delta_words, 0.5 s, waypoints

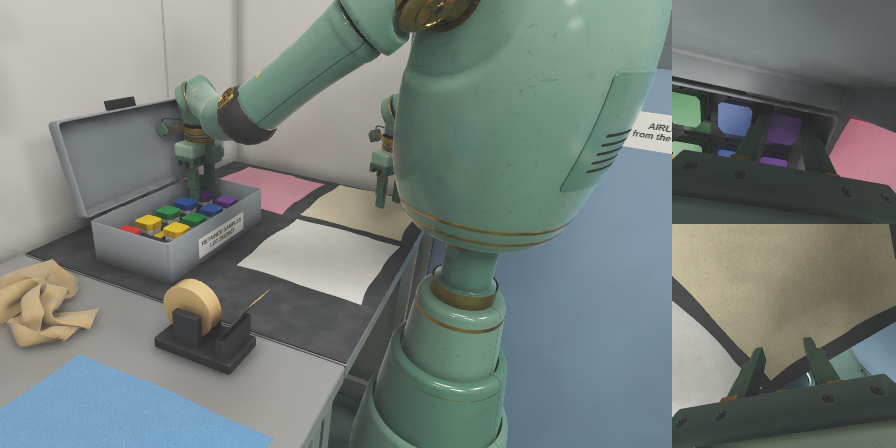R 158 394 1006, 0 100 0, 72 0 69, 49. L -267 397 971, 1 100 0, 38 0 93, 41. Base. Camera 455, 4 42 91, 100 -9 0

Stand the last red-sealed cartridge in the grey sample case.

R right 0 tipaway 0 L up 55 away 11 tipaway 1 tipleft 3 open 3 B500500500
